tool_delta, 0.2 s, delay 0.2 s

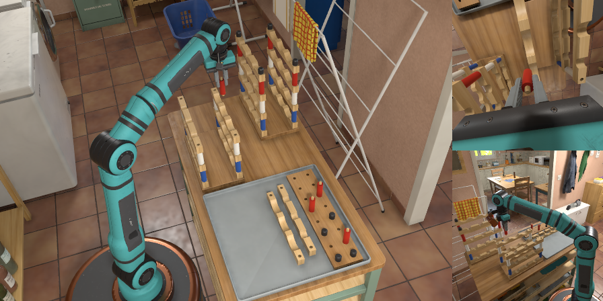R -111 1124 1468, 0 100 0, -96 0 -28, 21. Base. Camera 2300, -6 71 70, 100 8 0

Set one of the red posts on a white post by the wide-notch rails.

R425515501500499500479 B500500500
